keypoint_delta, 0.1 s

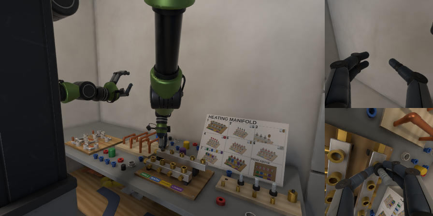R 4 366 896, 6 95 31, 17 -31 93, 18, tips 0 -18 143, 12 16 145, -12 18 146. L -169 2 837, 51 -47 73, 27 88 38, 44, tips 0 31 145, 12 -30 147, -12 -30 147. Base. Camera 481, 0 17 99, 100 0 0

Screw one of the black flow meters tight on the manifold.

R479499512531495496551505453t500527486i500479490m500476490 L500500500501504501499496497t500500500i500500500m500500500 B500500500
